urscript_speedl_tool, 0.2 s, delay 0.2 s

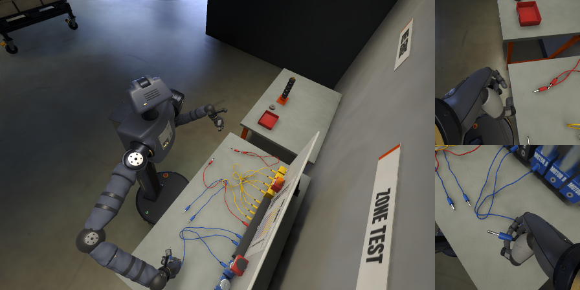R -117 1199 111, -41 78 46, 88 48 -3, 3, tips 18 34 106, 18 59 108, 6 44 63, -10 42 56, -22 41 51. L 163 1172 947, 30 79 -53, -34 -43 -83, 14, tips 17 -27 107, 17 -67 108, 6 -44 74, -10 -40 66, -21 -39 59. Base. Camera 1311, 9 82 57, 99 -11 0

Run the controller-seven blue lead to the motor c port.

speedl(in_tool([-0.091, -0.010, -0.032, -0.21, 0.63, 0.93]), a=5) # right
rq_move(255) # right
set_thumb([0.000, 0.000, 0.000]) # right
set_index([0.000, 0.000, 0.000]) # right
set_middle([0.000, 0.000, 0.000]) # right
set_ring([0.000, 0.000, 0.000]) # right
set_little([0.000, 0.000, 0.000]) # right
speedl(in_tool([0.000, 0.000, 0.000, 0.00, 0.00, 0.00]), a=5) # left
rq_move(219) # left
set_thumb([0.000, 0.000, 0.000]) # left
set_index([0.000, 0.000, 0.000]) # left
set_middle([0.000, 0.000, 0.000]) # left
set_ring([0.000, 0.000, 0.000]) # left
set_little([0.000, 0.000, 0.000]) # left
set_base([0.000, 0.000, 0.00])
